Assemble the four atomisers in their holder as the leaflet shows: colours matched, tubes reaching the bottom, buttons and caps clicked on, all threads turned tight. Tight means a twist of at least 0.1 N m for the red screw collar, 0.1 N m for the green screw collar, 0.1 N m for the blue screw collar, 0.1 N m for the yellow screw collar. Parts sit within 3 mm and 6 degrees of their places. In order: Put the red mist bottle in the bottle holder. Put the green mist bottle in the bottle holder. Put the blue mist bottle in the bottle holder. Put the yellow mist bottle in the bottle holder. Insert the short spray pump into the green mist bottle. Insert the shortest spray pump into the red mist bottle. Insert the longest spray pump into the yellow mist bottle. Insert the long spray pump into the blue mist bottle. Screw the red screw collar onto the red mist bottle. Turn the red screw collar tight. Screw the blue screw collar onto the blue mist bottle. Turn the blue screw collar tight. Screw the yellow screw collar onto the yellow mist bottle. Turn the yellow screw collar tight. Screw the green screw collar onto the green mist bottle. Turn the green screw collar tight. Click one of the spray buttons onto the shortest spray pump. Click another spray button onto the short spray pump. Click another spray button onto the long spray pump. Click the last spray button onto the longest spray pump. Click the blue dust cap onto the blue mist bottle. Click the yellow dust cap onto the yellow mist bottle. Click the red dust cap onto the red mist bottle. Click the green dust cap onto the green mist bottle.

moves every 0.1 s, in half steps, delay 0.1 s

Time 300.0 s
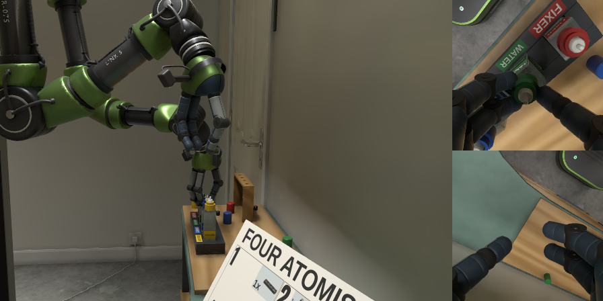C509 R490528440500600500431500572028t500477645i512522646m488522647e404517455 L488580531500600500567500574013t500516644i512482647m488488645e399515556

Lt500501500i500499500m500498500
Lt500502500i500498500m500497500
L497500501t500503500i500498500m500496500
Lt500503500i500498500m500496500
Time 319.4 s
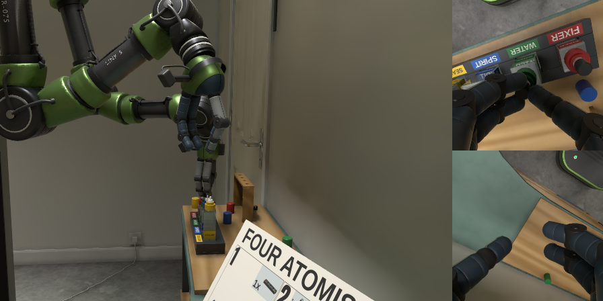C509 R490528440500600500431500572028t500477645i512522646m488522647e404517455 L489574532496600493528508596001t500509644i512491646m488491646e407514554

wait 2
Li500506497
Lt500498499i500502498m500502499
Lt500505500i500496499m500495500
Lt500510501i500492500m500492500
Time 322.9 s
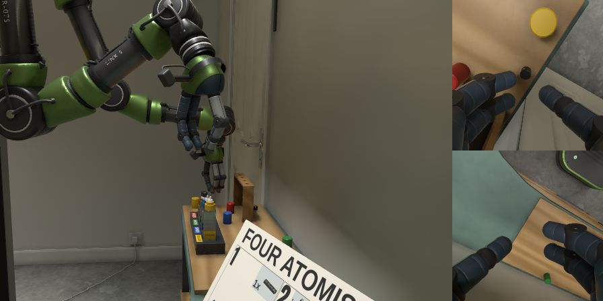C509 R490528440500600500431500572028t500477645i512522646m488522647e404517455 L491589595504600494445507584020t500519645i512482647m488482647e415511570

hold
L499514497
L501528498500502500500
L501540496
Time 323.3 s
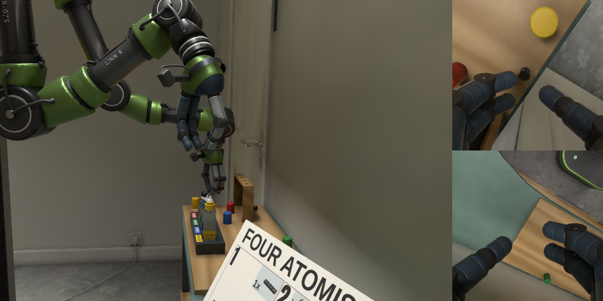C509 R490528440500600500431500572028t500477645i512522646m488522647e404517455 L491589595504600494444507583020t500519645i512482647m488482647e415511570

L501542496
L501538498
L499530497
L496518499
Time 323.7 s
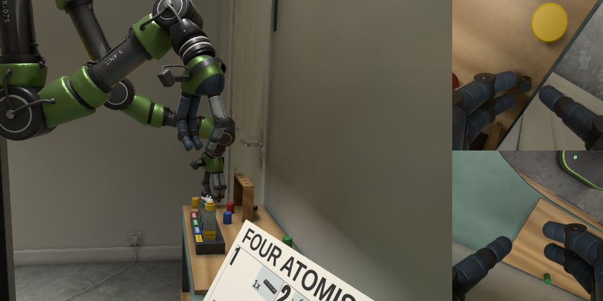C509 R490528440500600500431500572028t500477645i512522646m488522647e404517455 L491596594504600494445507583020t500519645i512482647m488482647e419510570

hold
hold
hold
Lt500496500i500505500m500505500
Lt500495500i500506500m500506500
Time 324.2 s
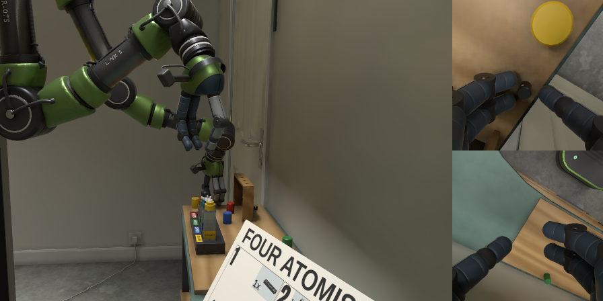C509 R490528440500600500431500572028t500477645i512522646m488522647e404517455 L491599594504600494445507583020t500519645i512482647m488482647e419510570

Lt500495500i500506500m500506500
Lt500495500i500505500m500505500
Lt500497499i500502499m500502499
Lt500496498i500502498m500502498
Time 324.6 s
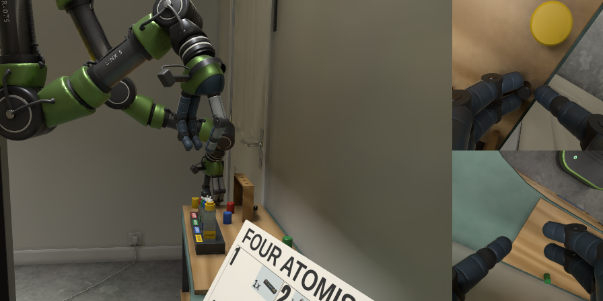C509 R490528440500600500431500572028t500477645i512522646m488522647e404517455 L491599594504600494445507583011t500515646i512487647m488487647e419510570

L499496497
L501478498500504500500t500496498i500503499m500503499
L499456496500510500500t500497499
L497432482500518500500
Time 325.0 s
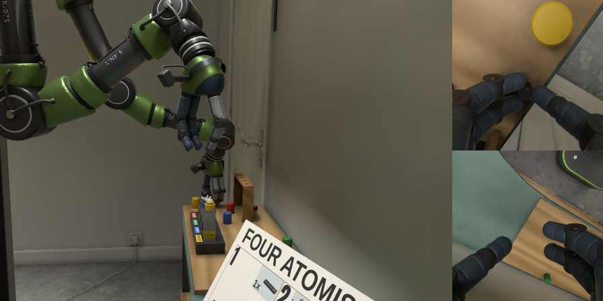C509 R490528440500600500431500572028t500477645i512522646m488522647e404517455 L491598594504600494446507584005t500512644i512490645m488490645e419510570

L497420465500526500500i500502500
L498420436500532500500
L498428409500536500500
L496440389500538500500
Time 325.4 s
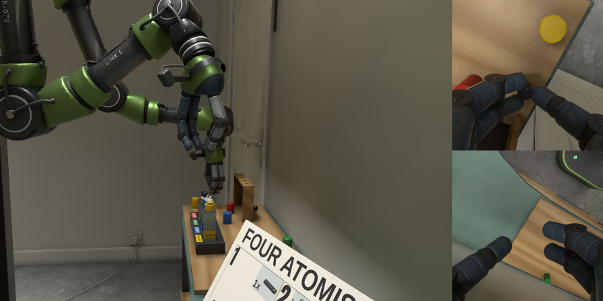C509 R490527440500600500431500572028t500477645i512522646m488522647e404517455 L491586589503600494457507590004t500512644i512491646m488490646e413512567

L496450379500540500500
L496456377499540502500
L496458377497538501500
L496458377497538501500
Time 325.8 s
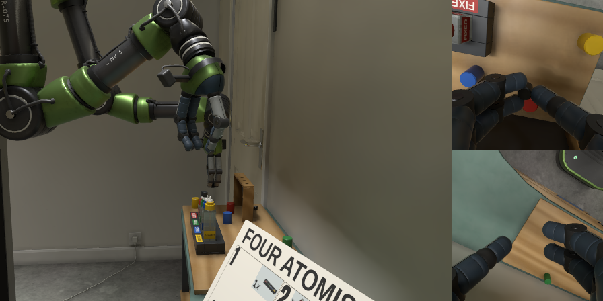C509 R490528440500600500431500572028t500477645i512522646m488522647e404517455 L491578572502600494476506597004t500512644i512491646m488490646e408514562

L494458376498538499500
L496456377498540499500
L496456379498540499500
L496458379499540502500
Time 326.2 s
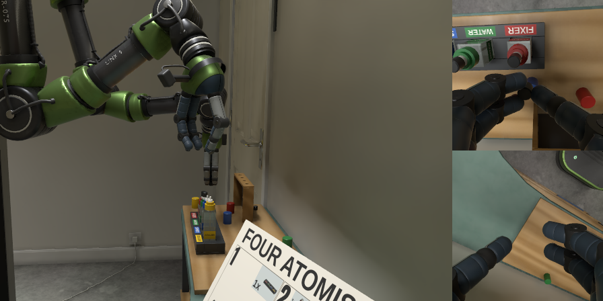C509 R490528440500600500431500572028t500477645i512522646m488522647e404517455 L491569547500600494502506600004t500512644i512491646m488490646e407514557

L496460379499538502500
L497470387500534500500
L497486400498530499500
L496510429498524499500
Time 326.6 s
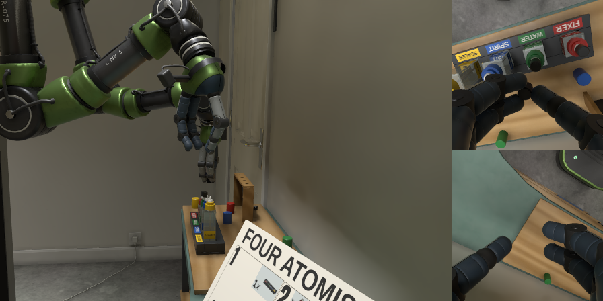C509 R490528440500600500431500572028t500477645i512522646m488522647e404517455 L491563529498600494523506597004t500512644i512491646m488490646e410512551

L495528456497518501500
L497526482
L497514495498504499500
hold
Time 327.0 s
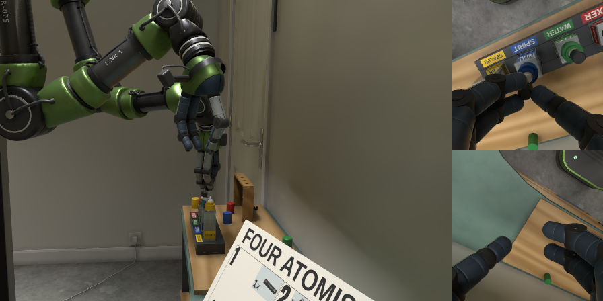C509 R490528439500600500431500572028t500477645i512522646m488522647e404517455 L490565517497600494536506593004t500512644i512491646m488490646e411511548

hold
hold
hold
hold
hold
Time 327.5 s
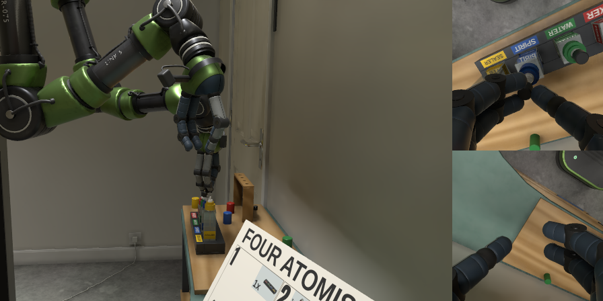C509 R490528440500600500431500572028t500477645i512522646m488522647e404517455 L490566516497600494537507593004t500512644i512491646m488490646e411511548

L499498504
hold
Lt500498500i500503499
hold
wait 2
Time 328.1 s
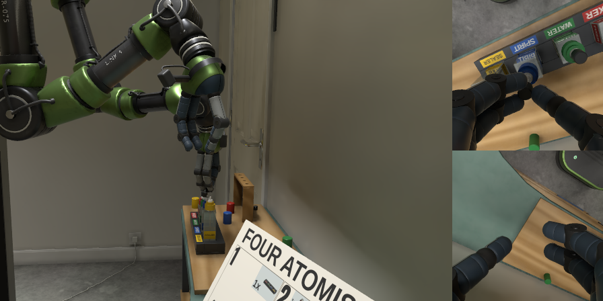C509 R490528440500600500431500572028t500477645i512522646m488522647e404517455 L490566517497600494537507593004t500512645i512491646m488490646e411511548

L497502501499500502500
L495506503497500503500
L495510503497500503500
L496514501
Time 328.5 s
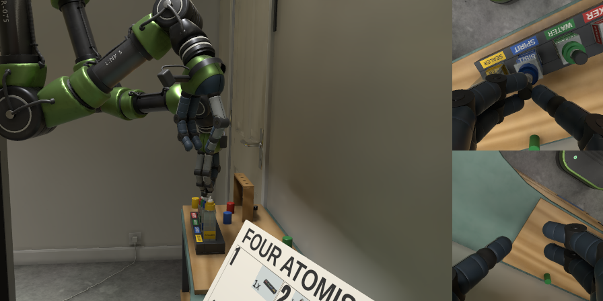C509 R490528440500600500431500572028t500477645i512522646m488522647e404517455 L490567517496600493537508593004t500512645i512491646m488490646e411511548

L497510501
hold
hold
hold
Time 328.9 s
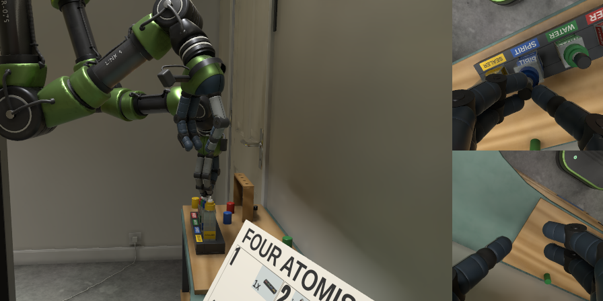C509 R490528440500600500431500572028t500477645i512522646m488522647e404517455 L490569517495600492537509593004t500512645i512491646m488490646e411511548

Lt500494498i500504498m500504499
L497500501t500492497i500506497m500506498
L497502501
L497506501m500506498
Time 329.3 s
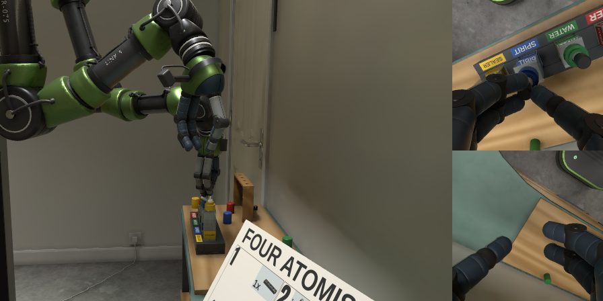C509 R490528440500600500431500572028t500477645i512522646m488522647e404517455 L490569517496600492537509593002t500511645i512492645m488491646e411511548

L497508501
L497510501
L497512501m500506498
L497514501
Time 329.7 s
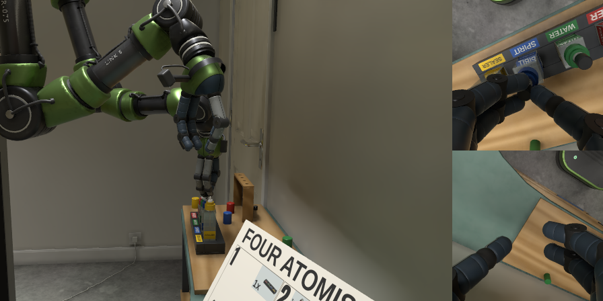C509 R490528440500600500431500572028t500477645i512522646m488522647e404517455 L490570517496600492537509593002t500511645i512493645m488491646e411511548

L497514501
hold
hold
hold
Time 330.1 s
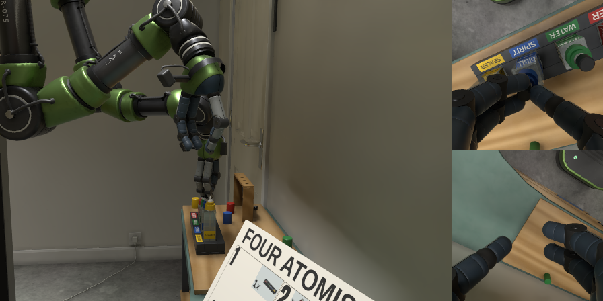C509 R490528440500600500431500572028t500477645i512522646m488522647e404517455 L490571517496600492537509593001t500510644i512493644m488491646e412511548

L497500501
hold
hold
hold
L497498501
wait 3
Li500504499m500507497
Lt500497499i500502500m500503499
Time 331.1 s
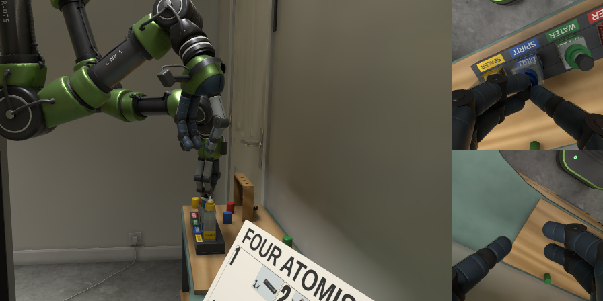C509 R490528440500600500431500572028t500477645i512522646m488522647e404517455 L490571517496600492537509593001t500510644i512493645m488491646e412511548

Lt500501500i500500499m500499500
Lt500502500i500499500m500498500
Lt500503500i500497500m500497500
Lt500504500i500496500m500496500
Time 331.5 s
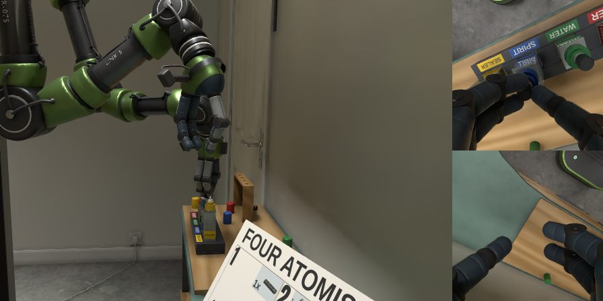C509 R490528440500600500431500572028t500477645i512522646m488522647e404517455 L490571517496600492537509593004t500512645i512492645m488490646e411511548

Lt500505500i500493500m500494500
Li500493501m500494500
Lt500503501
Lm500498501
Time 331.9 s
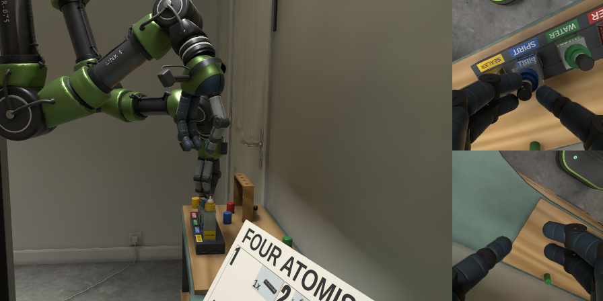C509 R490528440500600500431500572028t500477645i512522646m488522647e404517455 L490571517495600492537509593015t500517645i512486645m488484646e411511548

Li500498501
Lt500501500
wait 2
L499482504
L499462508
L510442527500494500500
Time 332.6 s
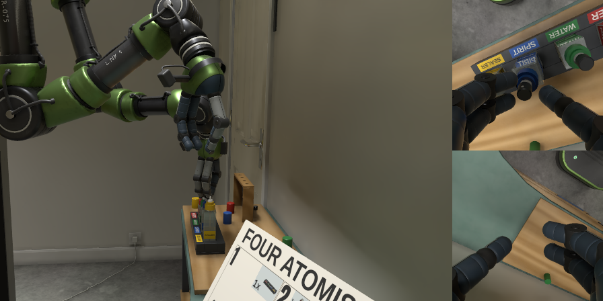C509 R490528440500600500431500572028t500477645i512522646m488522647e404517455 L490570517495600492537509593020t500519645i512482646m488482647e411511548

L522436549500486500500
L539448580500480500500
L550468603500476500500
L557484615503474499500
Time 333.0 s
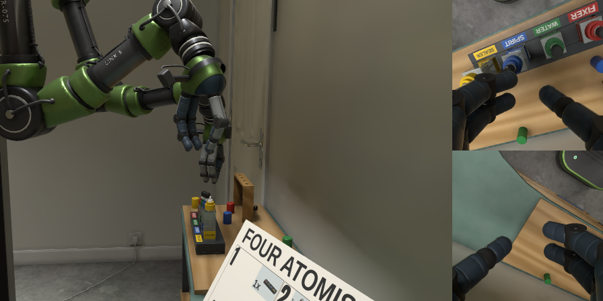C509 R490528440500600500431500572028t500477645i512522646m488522647e404517455 L494561524496600492531509595020t500519645i512482646m488482647e413511550

L559490620503474499500
L559492622503474499500
L559492622503476499500
L559490620503476499500
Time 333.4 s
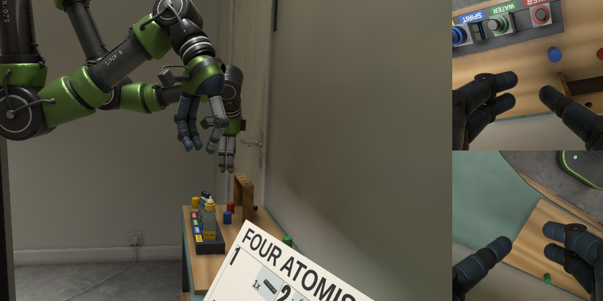C509 R490528440500600500431500572028t500477645i512522646m488522647e404517455 L504558544497600492516508598020t500519645i512482646m488482647e420509554

L559490620503476499500
L559490620501474498500
L558492620501474496500
L554492612501476496500
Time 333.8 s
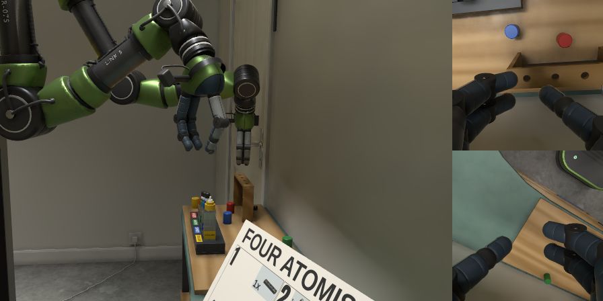C509 R490528440500600500431500572028t500477645i512522646m488522647e404517455 L515557565499600492501508600020t500519645i512482646m488482647e429505560

L549492602503480499500
L540492583503484499500
L530492562503488499500
L515494537
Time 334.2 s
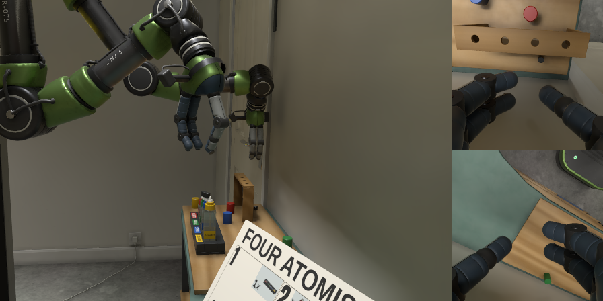C509 R490528440500600500431500572028t500477645i512522646m488522647e404517455 L523556582500600493489507599020t500519645i512482646m488482647e439499566

L505496516
hold
hold
hold
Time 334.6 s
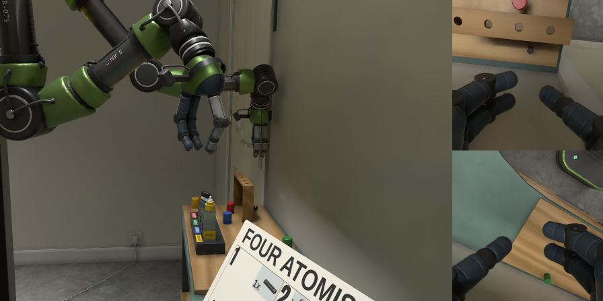C509 R490528440500600500431500572028t500477645i512522646m488522647e404517455 L526556588501600493485507599020t500519645i512482646m488482647e442497568

hold
hold
L498500499
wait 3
R498504499 L498502499
R498516499e504518499 L498516499e504516501
R497534501e504536499 L498534499e504534501
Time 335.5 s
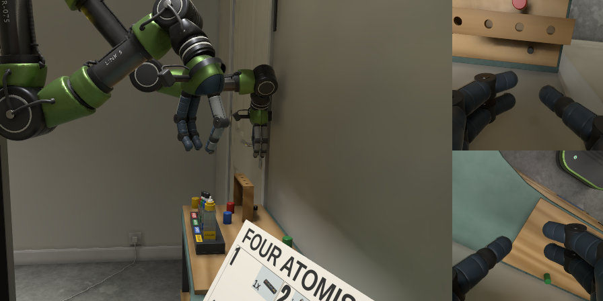C509 R490528440500600500431500572028t500477645i512522646m488522647e404517455 L526556588501600494485506599020t500519645i512482646m488482647e442497568

R497552501e502550501 L496552499e502548501
R497560501e498552499 L497560501e504550501
R498560499e498552499 L497560501e504550501
R498552499e502552501 L497552501e504550501
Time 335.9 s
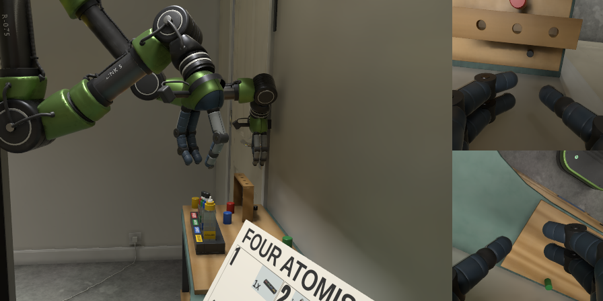C509 R490536440500600500431500572028t500477645i512522646m488522647e404524455 L526564588501600494485506599020t500519645i512482646m488482647e442504568

R498536499e511550499 L498536499e502550501
hold
hold
hold
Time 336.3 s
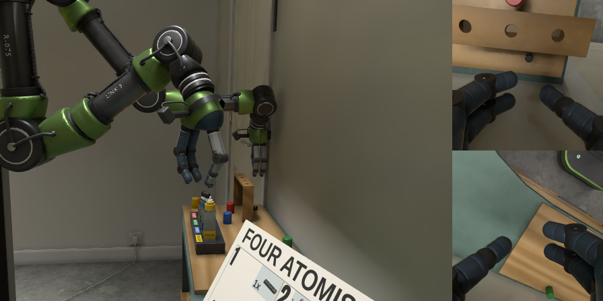C509 R490543440500600500431500572028t500477645i512522646m488522647e404532455 L527571588501600494485507599020t500519645i512482646m488482647e442512568

R496502501
hold
hold
L497520501
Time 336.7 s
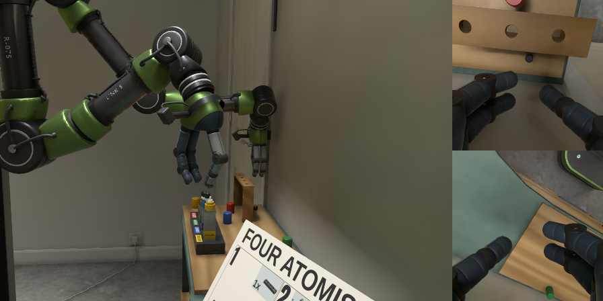C509 R490543440500600500431500572028t500477645i512522646m488522647e404533455 L526571588501600494485507599020t500519645i512482646m488482647e442512568

L497542501
L497566501
L500576500
L498574499498500499500
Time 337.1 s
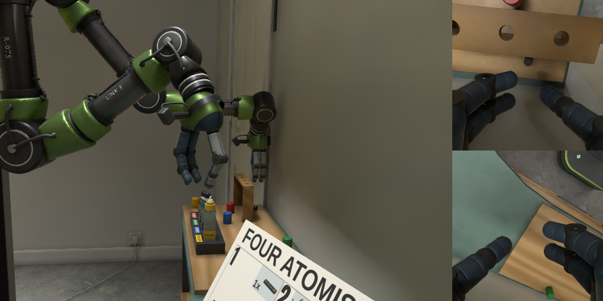C509 R490543440500600500431500572028t500477645i512522646m488522647e404533455 L527576588501600494485506599020t500519645i512482646m488482647e442512568

L498560499
L497536501
L497518501
L498516499
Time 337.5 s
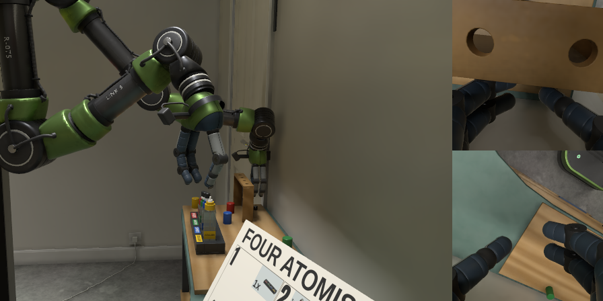C509 R490543440500600500431500572028t500477645i512522646m488522647e404533455 L527589588501600493485507599020t500519645i512482646m488482647e445510569

L497524497
L497536497
L499540497
L499540497
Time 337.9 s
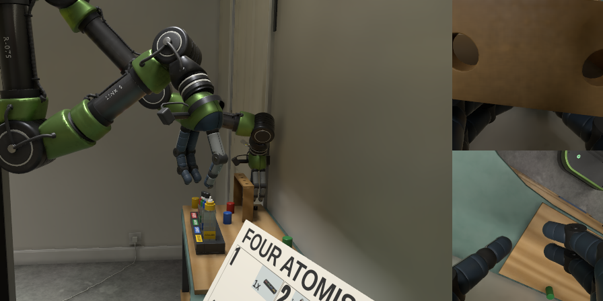C509 R490543440500600500431500572028t500477645i512522646m488522647e404533455 L527592588501600493485507599020t500519645i512482646m488482647e447508569

L499532497
hold
hold
hold
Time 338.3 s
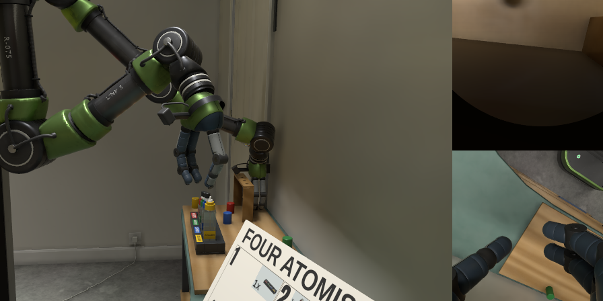C509 R490543440500600500431500572028t500477645i512522646m488522647e404533455 L527599587501600493485507599020t500519645i512482646m488482647e451504569

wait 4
L496498501
hold
hold
hold
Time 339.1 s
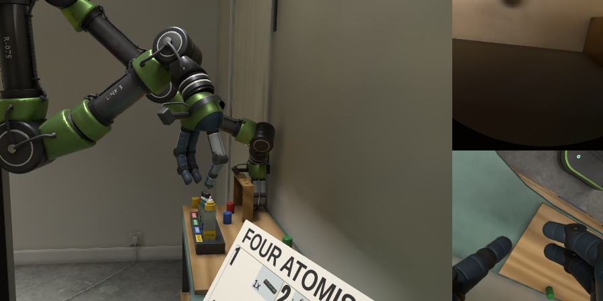C509 R490543440500600500431500572028t500477645i512522646m488522647e404533455 L527599587501600493485507599020t500519645i512482646m488482647e451504569

Lt500495500i500505500m500506500
hold
Lt500495500i500505500m500506500
Lt500495500i500505500m500504500
Lt500497499i500502499m500503499
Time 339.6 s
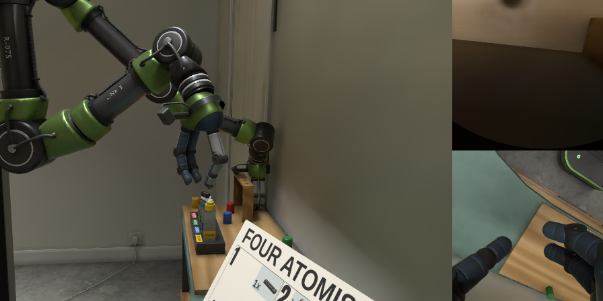C509 R490543440500600500431500572028t500477645i512522646m488522647e404533455 L527599587501600493485507599010t500514645i512487647m488487647e451505569

Lt500498500i500502500m500502500
L497486501500502500500t500498499i500502499m500503499
L497466501500506500500t500497499i500503499m500504499
L497438501500512500500
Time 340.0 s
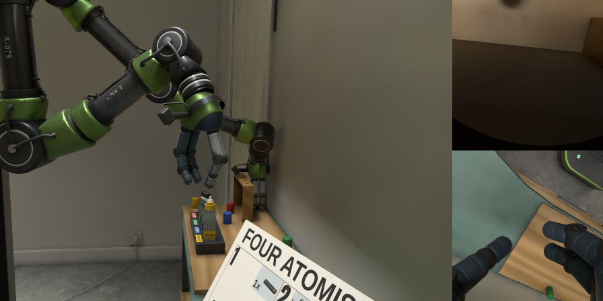C509 R490543440500600500431500572028t500477645i512522646m488522647e404533455 L527599587501600493485507599006t500512645i512489646m488489647e450505569

L496414501500518500500t500497499i500503499
L496394499500524500500m500502499
L496380499500528500500t500497499
L497370497500532500500
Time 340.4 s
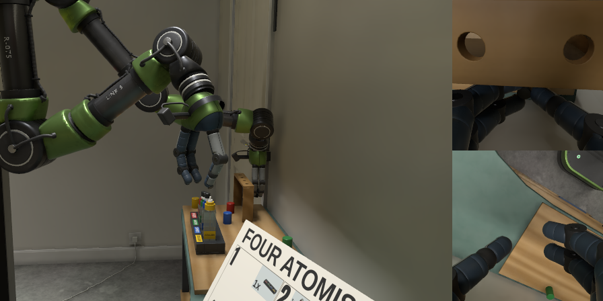C509 R490543440500600500431500572028t500477645i512522646m488522647e404533455 L527589587501600493493507599004t500511645i512490646m488491646e442512568

L492368493500532500500
L482372479500534500500
L466384462500534500500
L446404440499534502500
